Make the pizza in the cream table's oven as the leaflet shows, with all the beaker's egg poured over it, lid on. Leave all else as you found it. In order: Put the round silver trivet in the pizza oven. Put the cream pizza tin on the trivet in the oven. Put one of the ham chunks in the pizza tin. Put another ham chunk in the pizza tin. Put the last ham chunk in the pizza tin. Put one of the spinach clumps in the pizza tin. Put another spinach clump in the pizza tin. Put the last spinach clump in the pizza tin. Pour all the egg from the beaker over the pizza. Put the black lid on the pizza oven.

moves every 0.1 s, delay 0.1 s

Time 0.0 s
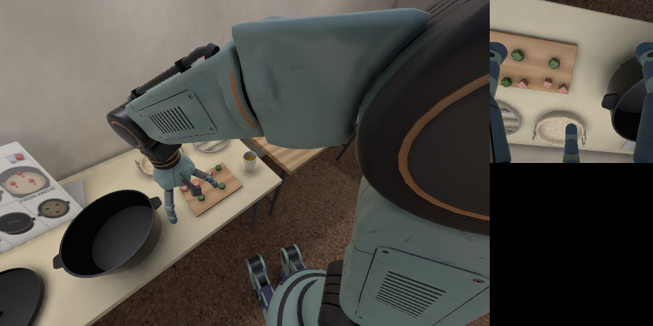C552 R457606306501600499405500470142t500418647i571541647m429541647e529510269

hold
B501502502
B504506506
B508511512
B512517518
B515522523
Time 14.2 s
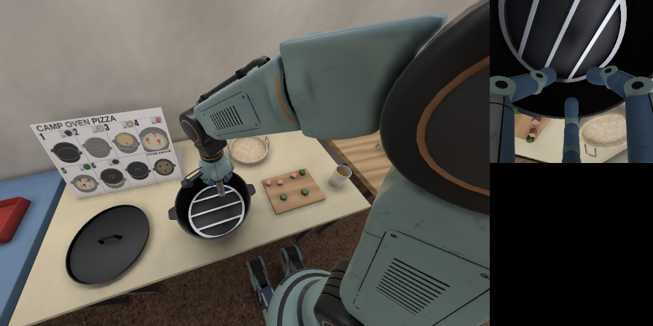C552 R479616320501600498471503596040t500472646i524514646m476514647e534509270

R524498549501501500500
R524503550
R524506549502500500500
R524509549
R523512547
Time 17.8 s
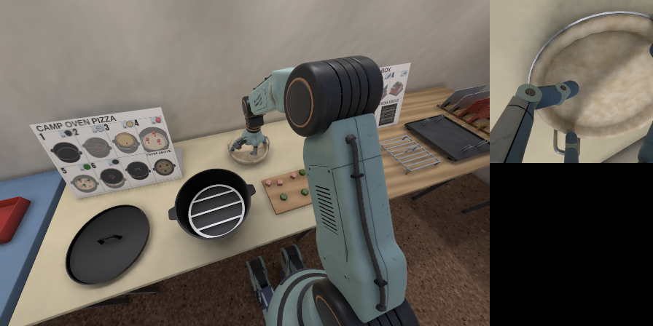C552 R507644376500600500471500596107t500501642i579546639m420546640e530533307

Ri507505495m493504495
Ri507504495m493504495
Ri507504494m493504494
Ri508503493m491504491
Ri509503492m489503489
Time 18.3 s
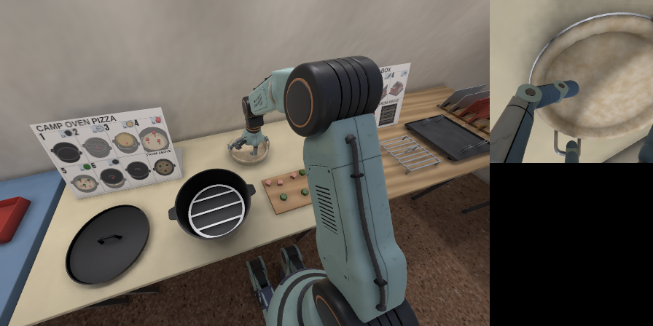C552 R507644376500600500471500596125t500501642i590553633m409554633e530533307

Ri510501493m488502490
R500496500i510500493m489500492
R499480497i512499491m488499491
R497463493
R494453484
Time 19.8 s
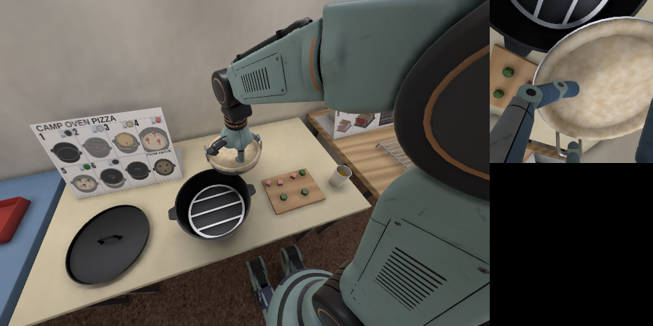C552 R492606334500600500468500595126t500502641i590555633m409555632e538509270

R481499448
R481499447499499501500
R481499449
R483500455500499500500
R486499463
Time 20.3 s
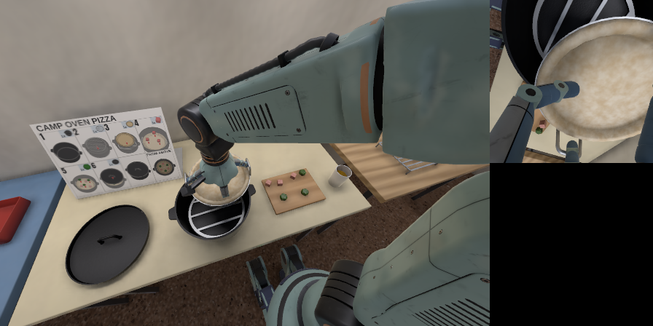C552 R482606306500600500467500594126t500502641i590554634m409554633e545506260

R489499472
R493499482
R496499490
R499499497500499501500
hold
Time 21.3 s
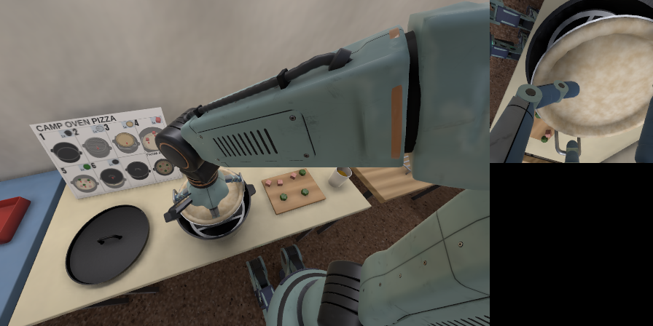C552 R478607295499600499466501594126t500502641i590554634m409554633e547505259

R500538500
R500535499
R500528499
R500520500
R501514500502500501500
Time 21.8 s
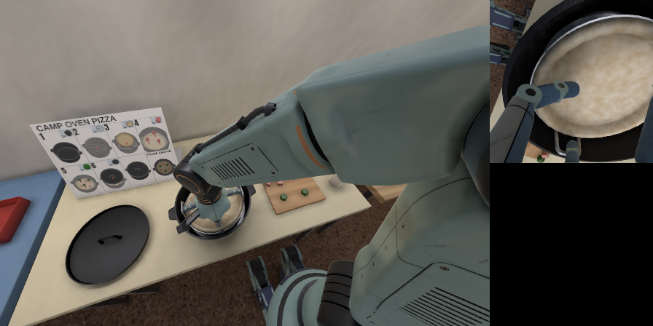C552 R478625294500600499466501594126t500502641i590554634m409554633e538507264

R501510500
R500504500
hold
hold
Rt500499501i502499499m504496504
Ri503498499m508493507
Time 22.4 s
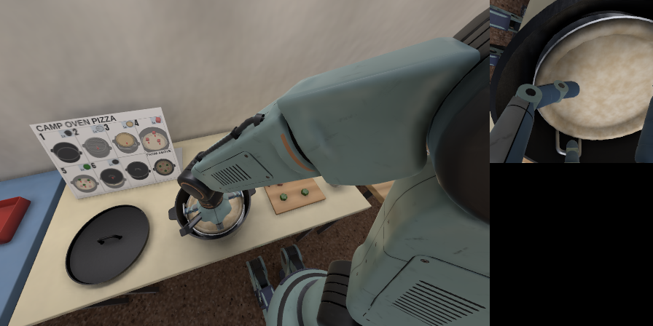C552 R478630294499600500466500594126t500502641i590554634m409554633e536508266

R500499500
R500501500500500500500
Ri503500498
hold
Ri502499499
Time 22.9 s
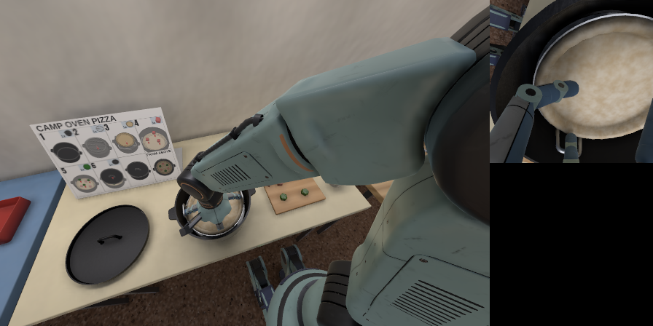C552 R478630294500600500466500594118t500501642i592552634m417547640e535508266

hold
hold
Ri497500502
Ri497501501
hold
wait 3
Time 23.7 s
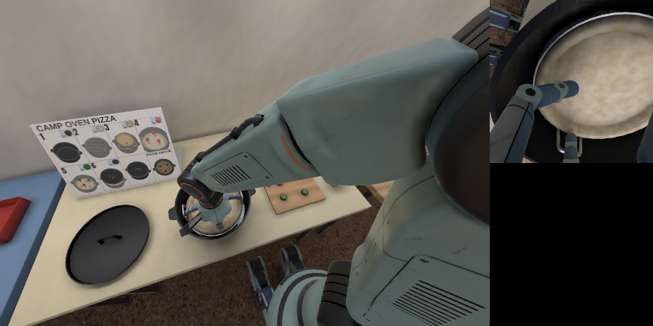C552 R478630294500600500466500594117t500501642i589552635m417547640e536508266

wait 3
Rt500472505i471483512m522488507
hold
Rm519490504
Ri486492502m512493501
Ri489494500m511494500
Ri490494500m511494500
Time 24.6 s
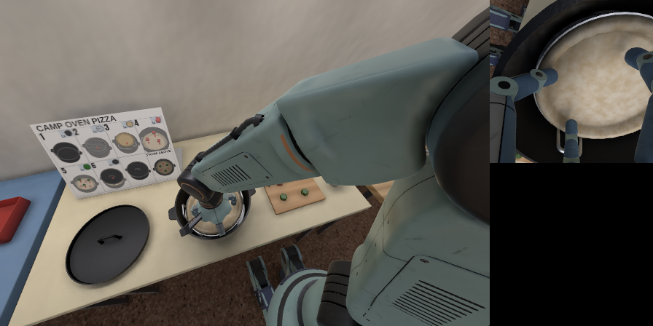C552 R478630294500600500466500594094t500474647i560535647m440535646e536508266

Ri490494500m510494500
Ri490494500m511494500
Ri490494500m511494500
Ri490494500m511494500
Ri490494500m510494500
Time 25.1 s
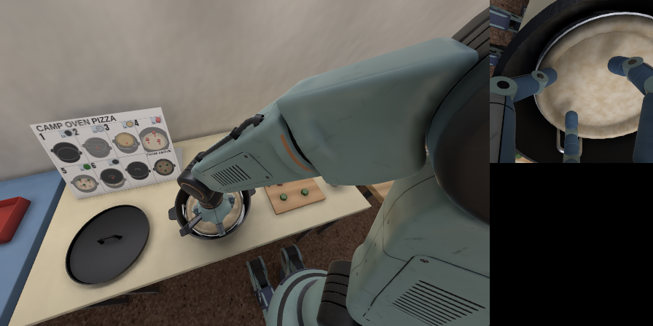C552 R478630294500600500466500594070t500473647i544526647m456525646e536508266

Ri490494500m510494500
Ri489494500m510494500
Ri489494500m510494500
Rt500501500i498499500m501499500
Rt500505498i496498498m504497498
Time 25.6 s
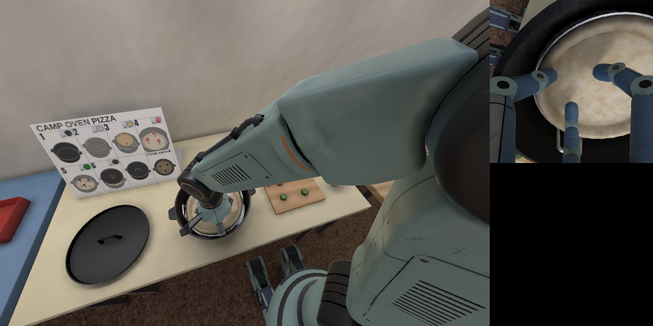C552 R478630294500600500466500594049t500473647i531518647m470518647e536508266

Rt500501500i498499500m501499500
Rt500503499i493496499m506496499
Ri494497499m505497499
Rt500499500i500499500m500500501
Rt500496501i500500501m500500501
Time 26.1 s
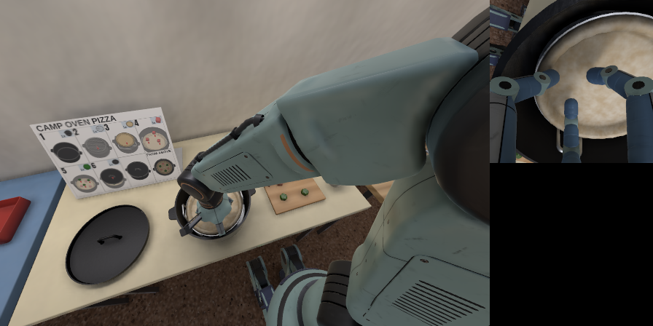C552 R478630294500600500466500594035t500477646i523513646m476513646e536508266

R500499500
R500498500t500498501
R500495500
R501482500500501500500
R502463501500503500500
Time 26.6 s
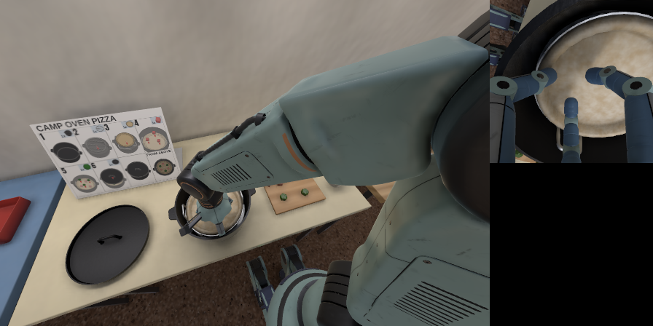C552 R478629294500600500466500594038t500473647i523513647m476513646e536508266

R511458508500505500500
R525469519500504499500
R536483528500504499500
R541493533500506499500
R543498534500506499500
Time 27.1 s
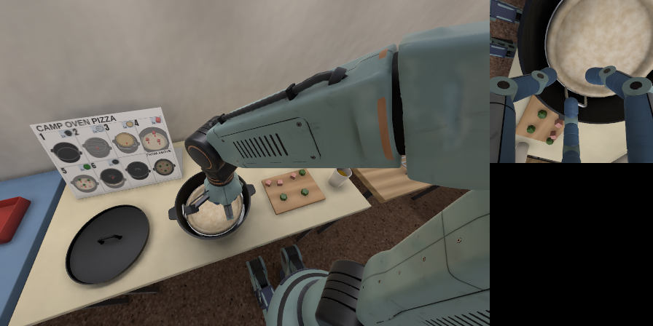C552 R487612302499600500473500596038t500473647i523513647m476513646e548505257

R544500534500506499500
R543503534501506499500
R543508533501506499500
R542514533501507499500
R540521532501506499500
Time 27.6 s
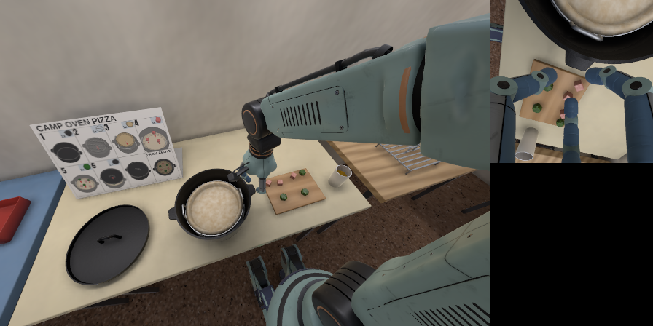C552 R511613320499600499484500599038t500473647i523513647m476513646e547505255

R537528529501505499500
R534534527501505499500
R531539524501504499500
R527543521501504499500
R520535515501504499500
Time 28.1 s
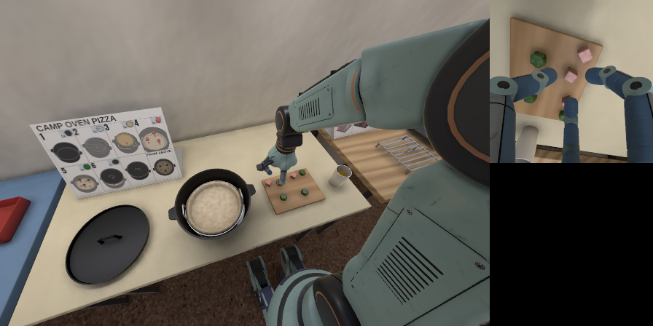C552 R530629335499600500494500600038t500473647i523513647m476513646e543509271

R510518508
hold
hold
R500511499500500500500t500506500i495497500m504498500
R500522499
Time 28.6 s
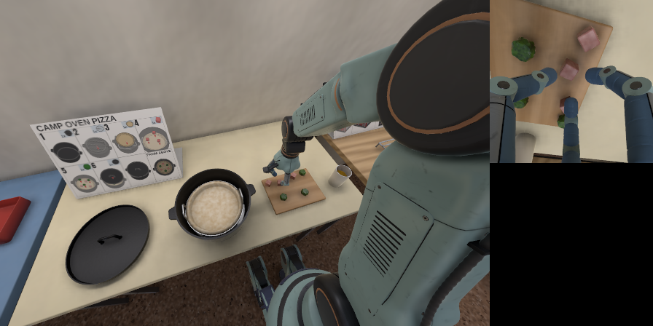C552 R535638339500600500497500600038t500473647i523513647m476513646e542512279

R500522500t500506500m504498500
R500517500t500506500i495497500m504498500
R500509499t500506500i495497500m504498500
Rt500506500i495497500m504498500
R500500500t500501499i498499499m502499499
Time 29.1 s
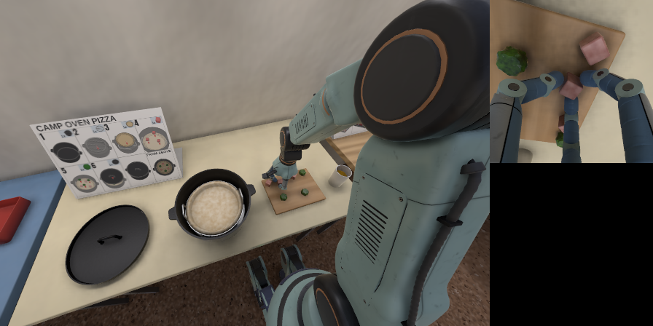C552 R535647339500600500498500600024t500481647i517510647m481511647e541515286

Rt500504498i494497497m506497497
Ri494496496
Rt500504498i494497497
hold
hold
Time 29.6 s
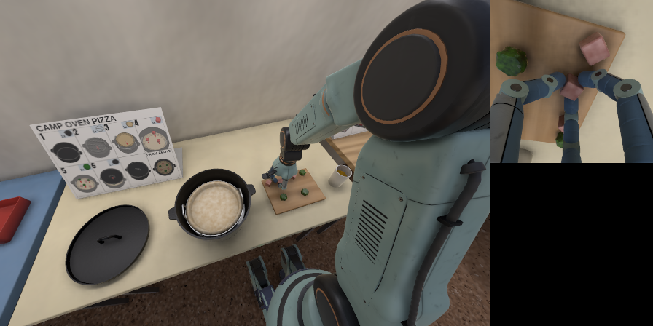C552 R535647339500600500498500600020t500484647i516509647m483510646e541515286

R493478498500498500500
R485457495500496500500
R477452492500496500500
R471455492499496500500
R465459491499496500500
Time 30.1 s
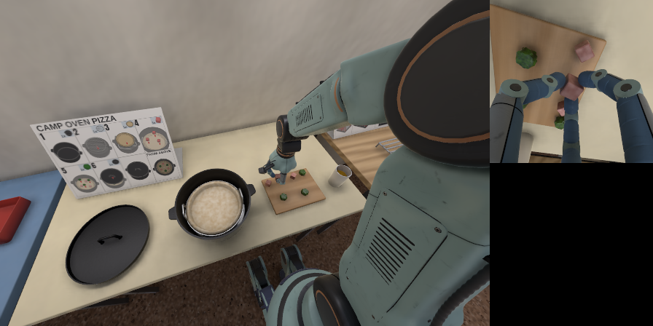C552 R531635338500600501494499600020t500484646i515509646m483510646e542510275

R461465489500496500500
R455473487500496500500
R452481486499495501500
R449489485499495501500
R447495484499495501500
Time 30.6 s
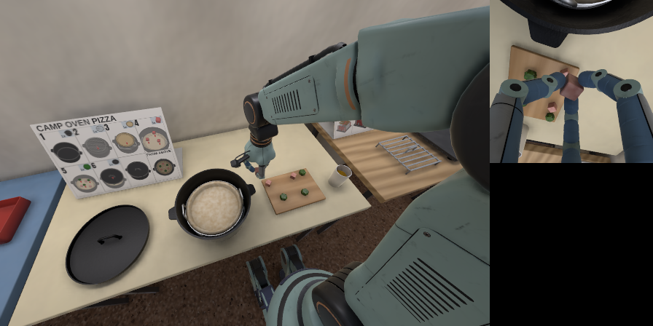C552 R507615331501600501485499599020t500484646i515509646m483510646e542507265

R446499484499495501500
R447502485500495501500
R447508485500495501500
R451516486499495501500t500503499i494499498
R466530491499495501500
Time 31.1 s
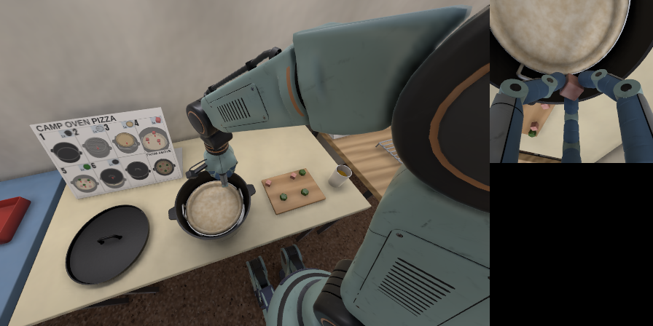C552 R481614323501600501476499597020t500484646i515509646m483510646e534510270

R482541496500496501500
R494539498
R499528499
R500515500
hold
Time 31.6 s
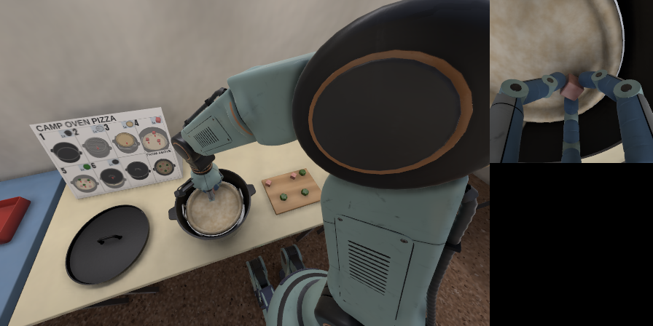C552 R469632319500600500470500595020t500484646i515509647m482510646e523515278

hold
hold
Rt500501500i497499499m503499499
Rt500501500i499500500m501500500
Rt500498500i502501500m498501500
Rt500496500i504502500m496502500
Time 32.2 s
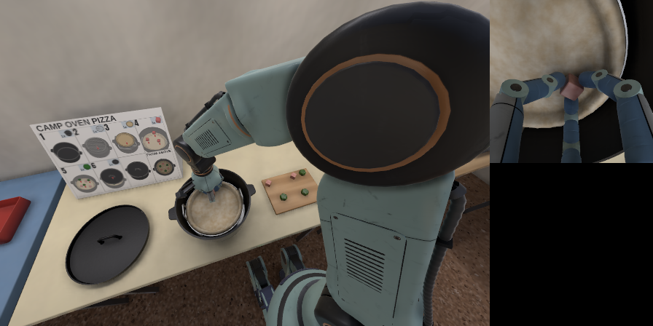C552 R468633319500600500470500595021t500484647i516510647m482510646e523515279

Rt500495500i504502500m496502500
Rt500495500i503502500
Rt500496500m501500500
Rm501500500
Ri501500500
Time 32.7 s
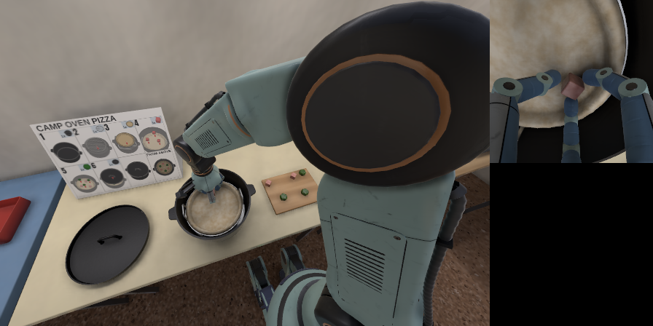C552 R468633319500600500470500595031t500478647i520512647m478512647e523515278

hold
hold
R504478501500495500500t500497500i503501500m498501500
R509458503500491500500
R522459507500491500500m498501500
R535472512500492499500
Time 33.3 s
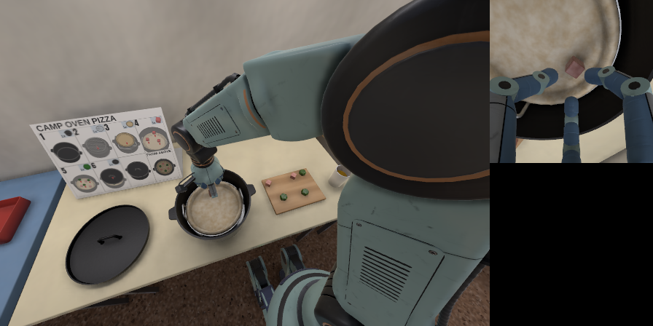C552 R471621320499600501462499593036t500474647i523513647m478513647e528513275

R544484516500490499500
R549492517500488499500
R550497517500488499500
R549500517500489499500
R550504517500489499500
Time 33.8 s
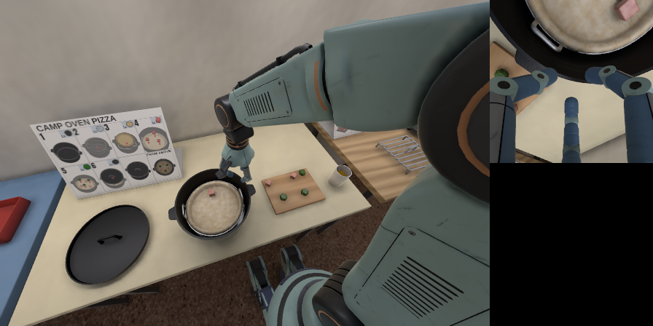C552 R496615329499600500444500583037t500473647i523513647m477513647e539508268

R550507517500489499500
R549511517500489499500
R548515517501490499500
R546520516501490499500
R545523516500490499500
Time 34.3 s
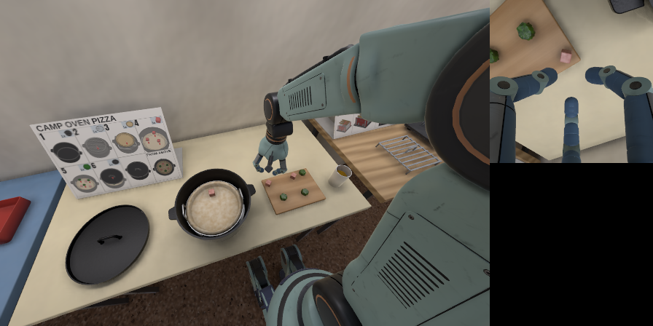C552 R523620338499600500429499570037t500473647i523513647m477513647e542508268

R544526516500490499500
R542528515500490498500
R542530514501490498500
R540529514501491499500
R525518509
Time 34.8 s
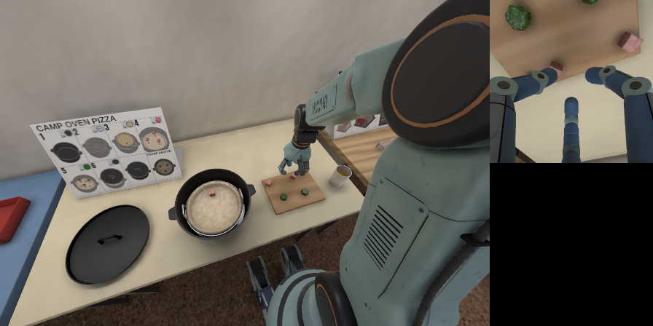C552 R546635346499600500417500555037t500473647i523513647m477513647e544512281

R508506503500498499500
hold
hold
R499511500t500505500i495497500m504497500
R499521500
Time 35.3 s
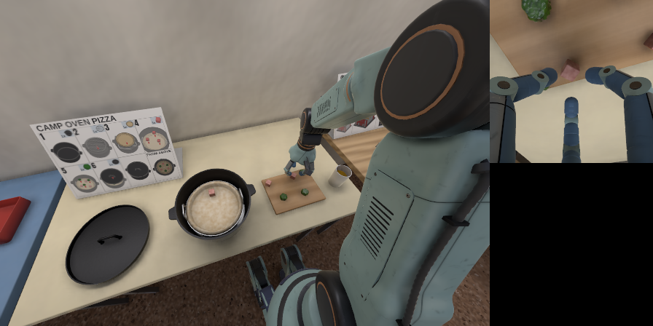C552 R551638347500600500415500552037t500473647i523513647m477513647e546514285

R499521501501501500500t500505500i495497500m504497500
R499516501t500505500i494497500m505498500
R499509500t500505500i494497500m505498500
R500504499t500505500i494497500m505498500
Rt500502499i496498498m503498499
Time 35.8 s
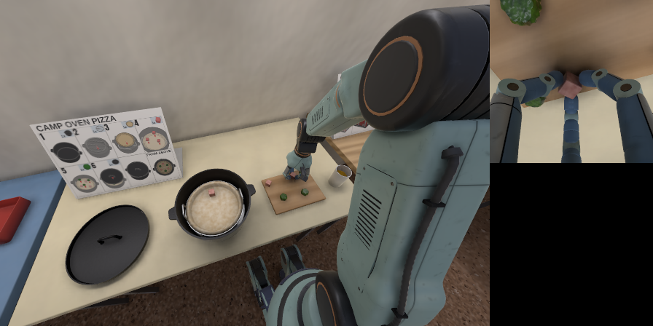C552 R550647347500600500415500553022t500481647i516509648m482510647e546517291

R500500500t500504498i493496496m507496496
hold
Ri494497497
Ri494498497m506498497
hold
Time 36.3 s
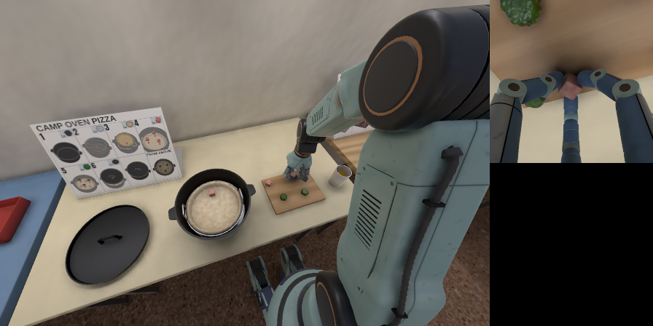C552 R550647347500600501415500553020t500482647i516508647m483509646e546517291

R499497499
R494479497500503500500
R488461493500507500500
R480454488500509500500
R474455485499509500500
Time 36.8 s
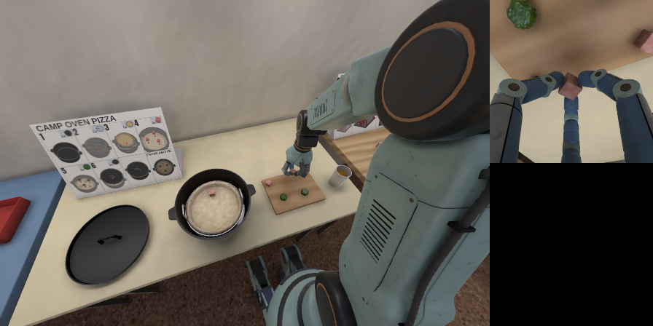C552 R546635345500600501419500559021t500482646i516508647m483510646e545514284

R469459483499508501500
R465465480500508501500
R460472477500509500500
R456480475499509501500
R453488474499510501500
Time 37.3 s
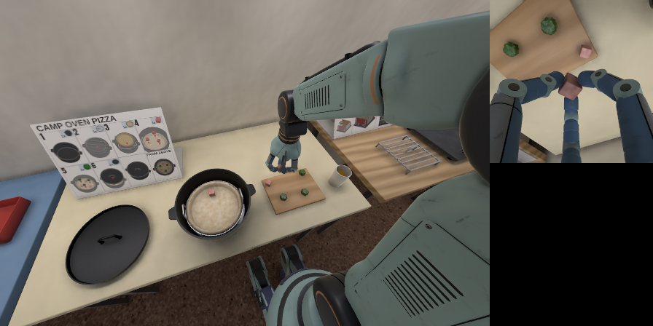C552 R527616334501600501430500571021t500482646i516508647m483510646e544507264

R452494473499511501500
R451498472499511501500
R451500472499510501500i493499497m506497498
R450501472500509501500
R451501473500509502500
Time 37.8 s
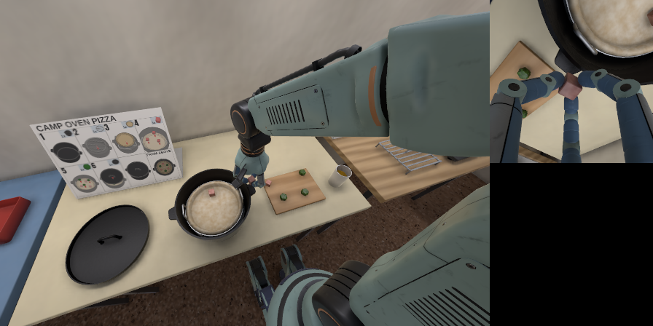C552 R504613321501600500444500583021t500482646i516508647m483510646e546506259

R451503473499511502500
R452506473499512501500
R452512473499510501500
R454519474499508501500
R462529479499507501500
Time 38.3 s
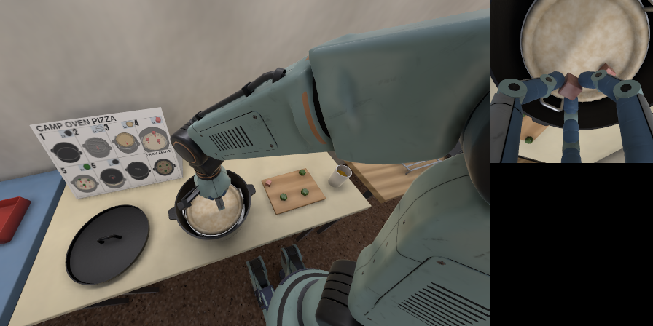C552 R475617304501600501462500593021t500483646i515509646m482510647e539507265

R471537484499507502500
R483534490500505501500
R492528495500502501500
R497515499
R499505500
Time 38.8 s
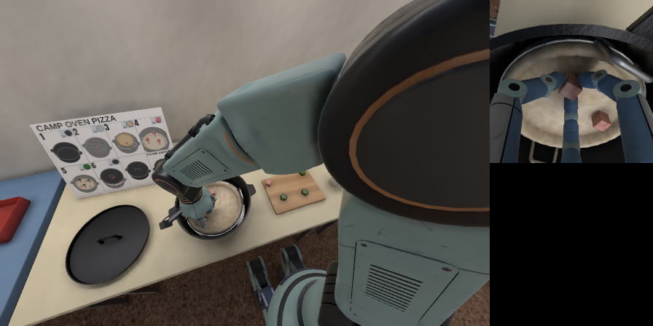C552 R465632298501600500471500596021t500483646i515509646m482510647e525512271

hold
hold
Rt500501499i497499499m504499499
Rt500501500i499500500m501500500
Rt500498500i502501500m498501500
Rt500496500i504502500m496502500
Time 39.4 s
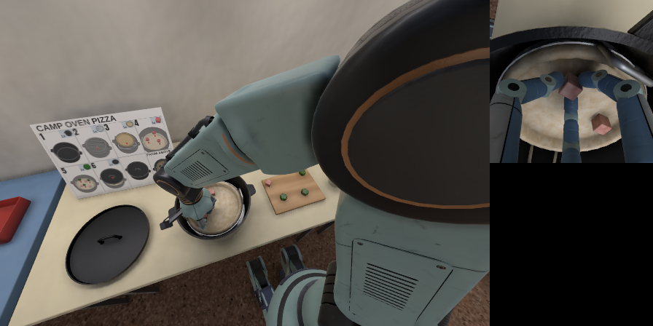C552 R464633298500600500470500596022t500482646i516510647m482510647e524512272

Rt500495500
Ri503502500
Ri502501500m500501500
Rt500499500
Rt500499500i501500500
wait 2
R503479502500495500500t500497500i503502500m498501500
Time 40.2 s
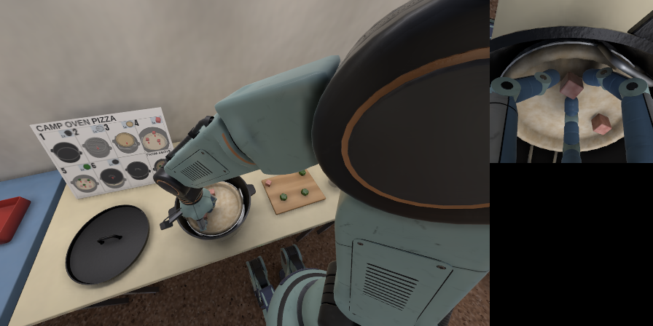C552 R464633298500600500470500596032t500476647i520512647m479512647e524512272

R508460505500491500500
R519459512500491500500
R529471519500492499500t500499500
R535483525500490499500
R538492527500488499500
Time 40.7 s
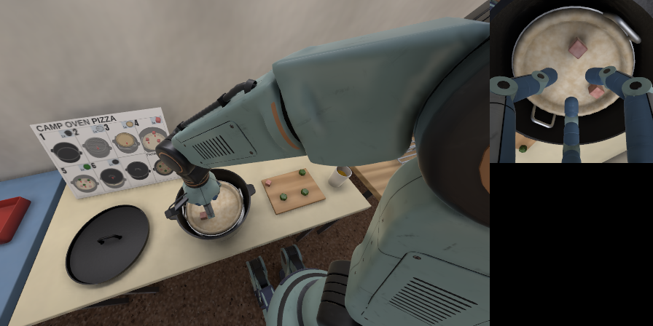C552 R472617304500600500458500591037t500473647i523514647m477513647e536508266

R540497528500488499500
R542499529500488499500
R543500529501488499500
R542501528501488499500
R540501527501487499500
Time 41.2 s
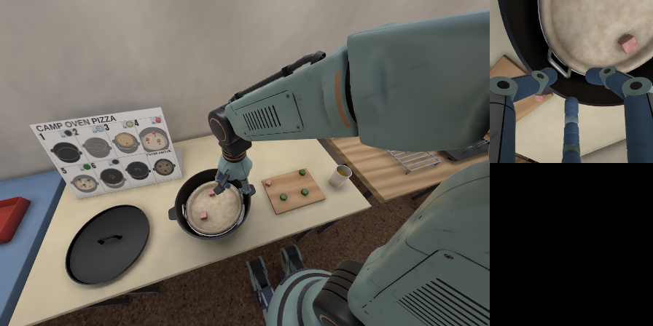C552 R494615319499600500439500579037t500473647i523514647m477513647e543506262

R538503526501486499500
R535508524500486499500
R533514523500486499500
R529524521501488499500
R525535518501490499500
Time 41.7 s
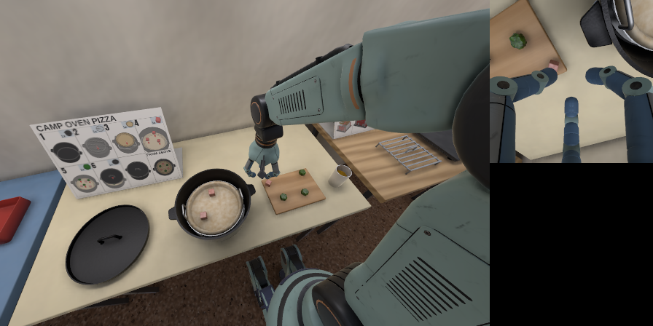C552 R514618332499600500420499560037t500473647i523514647m477513647e543507265

R517544512500491499500
R509546507500492499500
R503528502501495499500
R501509500
hold
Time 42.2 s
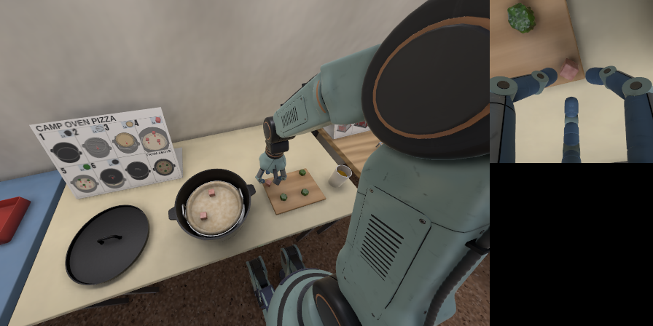C552 R523638338500600500412500547037t500473647i523514647m477513647e539512280

hold
R500511501t500505500i495497500m505497500
R500521501
R500522501t500505500i495497500m505497500
R500516500t500505500i495497499m506497499
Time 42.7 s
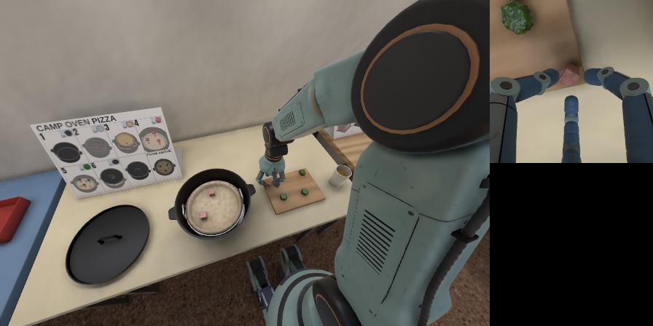C552 R523642338500600500412500547030t500477647i520512647m480512647e538514283

R500509499t500505500i495497499m505497499
Rt500505500i495497500m505497500
Rt500502499i497498499m504498499
Rt500504498i494497497m506496497
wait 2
Rm506497497
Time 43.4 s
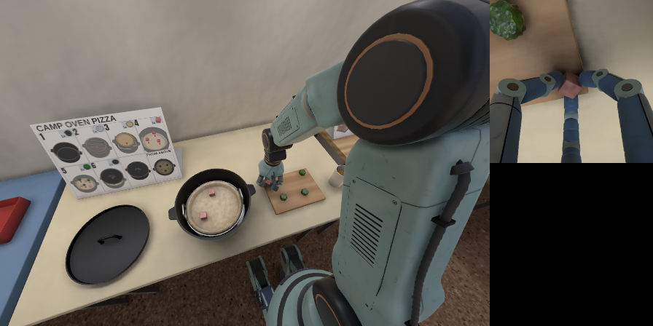C552 R523647338500600500412500547021t500481647i516509647m484509647e537516286

hold
R500497500500501500500
R500480500500504500500
R500462500500508500500
R500452500500510500500
R499449499500510500500
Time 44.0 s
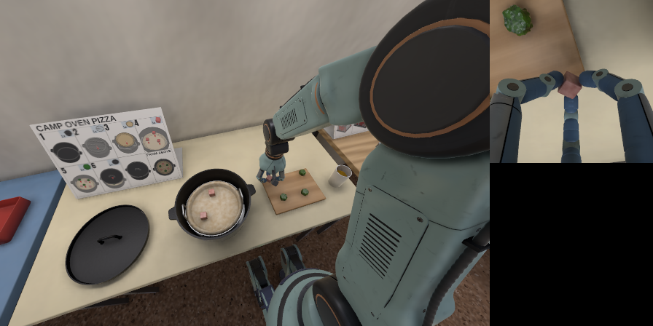C552 R523636338500600500416500554021t500481647i516509647m484509647e539512280

R494451495500511500500
R488456490499512500500
R478465481499514500500
R469477473500514501500
R464489468500513501500
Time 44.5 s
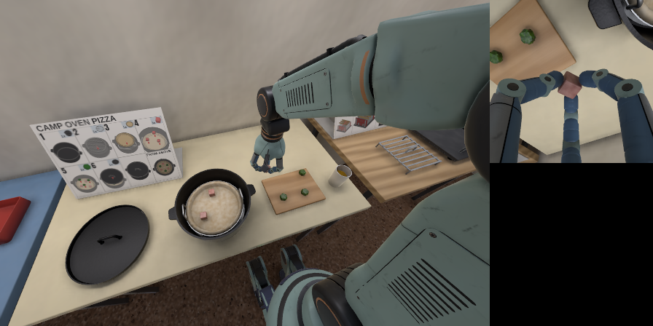C552 R515612332500600501431500572021t500481647i516509647m484509647e543507263

R462497467499512501500
R461505467499512501500
R462512468499512501500m506498497
R466522470499511501500
R469530473499510501500
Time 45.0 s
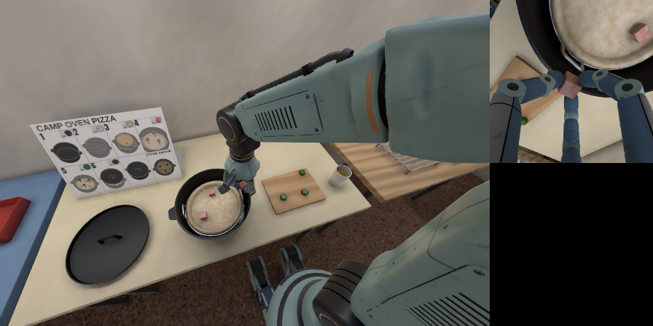C552 R495614314500600501450500586021t500481647i516509647m484509647e546506259

R475534479499509501500
R480535484500508501500
R489531490500505501500
R495524495
R499513499
